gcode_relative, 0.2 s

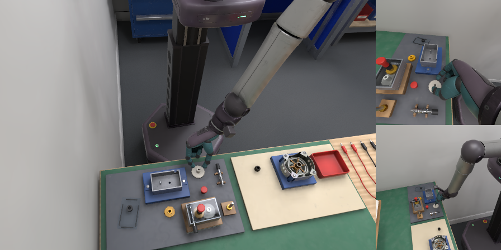R 509 -117 65, 51 -2 -86, -30 -94 -16, 12, tips 15 28 124, 15 66 125, 7 44 74, -10 40 66, -22 38 59. Camera 806 -297 803, -51 21 -83, 25 97 9

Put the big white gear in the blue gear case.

G91 G1 X1.9 Y1.0 Z-2.8 A-3.9 B2.3 C3.7 S11.9
